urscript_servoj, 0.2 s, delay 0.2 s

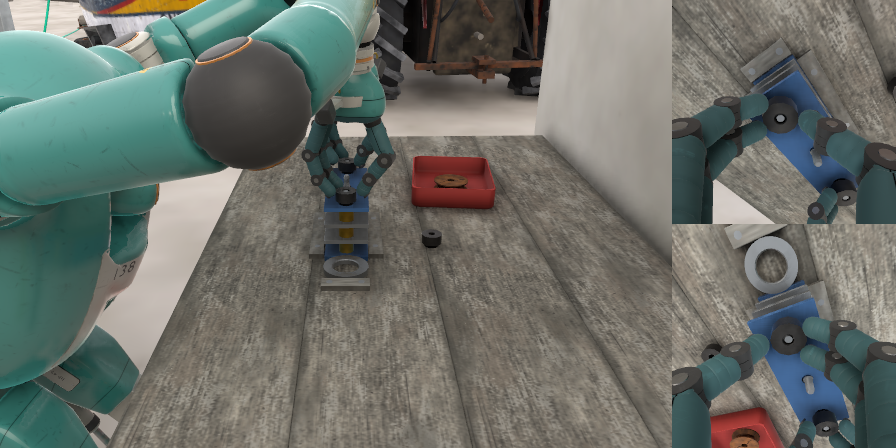R joints 127 53 -67 105 108 -98 -80, 455 -47 104, 0 4 -100, -96 29 2, 23, tips 0 -20 144, 12 22 147, -12 20 147. L joints 138 61 -83 108 -65 88 40, 452 73 104, -1 -4 -100, 80 -60 2, 23, tips 0 20 145, 12 -20 146, -12 -20 147. Torso joints 341. Base. Camera 476 -784 385, -5 91 -42, 100 4 -2
servoj([2.2252, 0.9332, -1.1726, 1.8312, 1.8788, -1.7028, -1.4026]) # right
rq_move(208) # right
set_thumb([0.000, -0.020, 0.144]) # right
set_index([0.012, 0.022, 0.147]) # right
set_middle([-0.012, 0.020, 0.147]) # right
servoj([2.4125, 1.0563, -1.4428, 1.8821, -1.1385, 1.5351, 0.7016]) # left
rq_move(209) # left
set_thumb([0.000, 0.020, 0.145]) # left
set_index([0.012, -0.020, 0.146]) # left
set_middle([-0.012, -0.020, 0.147]) # left
set_torso([0.341])
set_base([0.000, 0.000, 0.0000])

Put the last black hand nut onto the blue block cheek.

servoj([2.2559, 0.8269, -1.1766, 1.5590, 1.8396, -1.7640, -1.5702]) # right
rq_move(184) # right
set_thumb([0.000, -0.026, 0.145]) # right
set_index([0.012, 0.025, 0.147]) # right
set_middle([-0.012, 0.026, 0.147]) # right
servoj([2.4808, 1.1835, -1.4009, 1.8924, -1.0591, 1.6527, 0.7510]) # left
rq_move(184) # left
set_thumb([0.000, 0.026, 0.145]) # left
set_index([0.012, -0.026, 0.146]) # left
set_middle([-0.012, -0.027, 0.146]) # left
set_base([0.000, 0.000, 0.0001])
